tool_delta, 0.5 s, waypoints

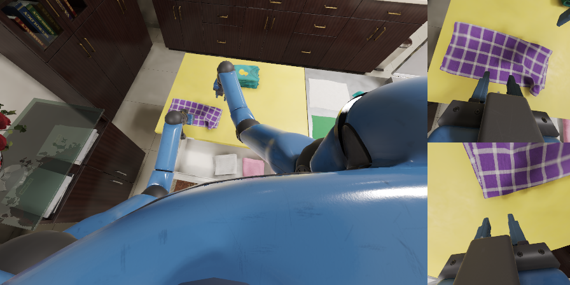R 42 729 629, -4 99 17, -93 -10 36, 40. L -142 742 493, 11 81 58, 98 0 -19, 40. Base. Camera 1637, 0 91 42, 100 0 0

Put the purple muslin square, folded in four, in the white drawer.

R500500500 L513542510495500508500 B502499544
